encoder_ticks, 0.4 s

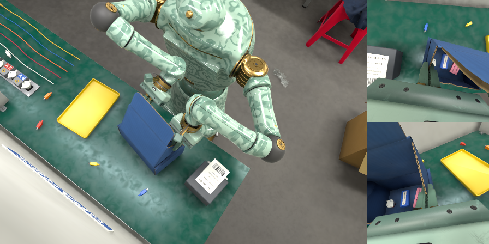R joints 143 2 -108 126 -154 119 94, 505 -14 121, 82 -16 -55, -19 -98 0, 3. L joints 111 48 -65 122 -142 124 17, 543 187 155, 43 -8 -90, -18 -98 0, 3. Torso joints 136. Base. Camera 808 323 1078, -36 -17 -92, -60 79 9
3678,2070,819,3481,301,3397,3122,3,3310,2593,1314,3439,431,3462,2239,3,136,0,0,2048

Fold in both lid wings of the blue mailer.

3677,2070,821,3481,308,3395,3115,3,3314,2590,1310,3432,433,3467,2234,26,136,0,0,2048
